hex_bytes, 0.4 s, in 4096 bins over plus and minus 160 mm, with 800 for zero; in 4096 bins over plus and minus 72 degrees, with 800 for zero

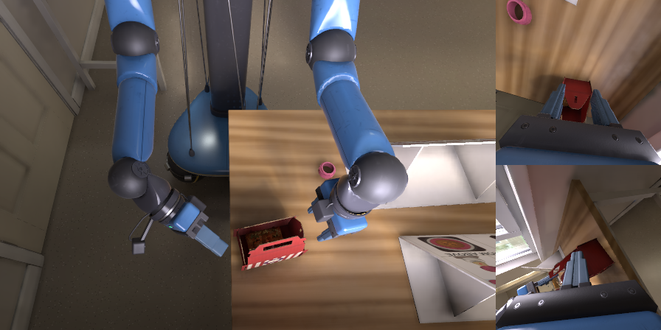R -22 641 122, 71 54 -44, -46 84 28, 0. L 186 616 170, -10 99 -2, 24 0 -97, 49. Base. Camera 746, 5 90 44, 100 -6 0

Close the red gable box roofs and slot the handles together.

800800800800800800FFF81E8058917FE73980000F800800800
